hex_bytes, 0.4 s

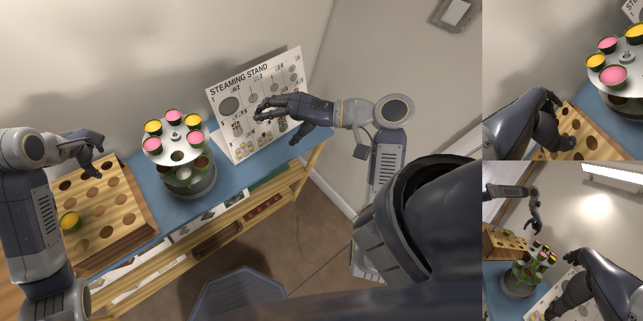R 87 421 363, -55 82 17, -78 -57 25, 96, tips 15 -12 123, 21 106 124, 4 106 125, -13 107 122, -28 104 102. L -365 481 308, 0 100 0, 26 0 -97, 44, tips 15 -6 124, 15 -87 125, 6 -43 74, -10 -40 66, -21 -39 59. Base. Camera 734, 0 84 54, 100 0 0

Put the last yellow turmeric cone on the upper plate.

80080080080080080000080080080080080080080080080080080080080080080041CA328FD8157F966C8AE800800800800800800800800800800800800800800800800800800
